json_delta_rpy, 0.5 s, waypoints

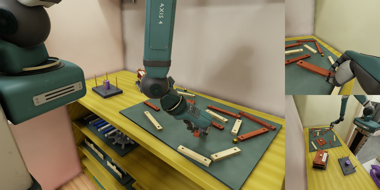R 364 -333 79, 42 6 -91, 16 -99 1, 7, tips 15 29 124, 16 59 126, 7 44 65. Base. Camera -106 -461 424, 72 55 -42, 60 -80 -1

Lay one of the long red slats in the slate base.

{"arm": {"position": {"x": 7.5, "y": 6.9, "z": 3.3}, "rotation": {"roll": 0.0, "pitch": 0.0, "yaw": 1.5}, "grip": 0.00, "thumb": {"thumb_x": 1.1, "thumb_y": 8.9, "thumb_z": -2.0}, "index": {"index_x": 1.3, "index_y": -8.2, "index_z": -3.2}, "middle": {"middle_x": 0.0, "middle_y": -0.1, "middle_z": -1.4}}, "base": {"forward": -0.2, "left": 0.0, "turn_left": 0.0}}
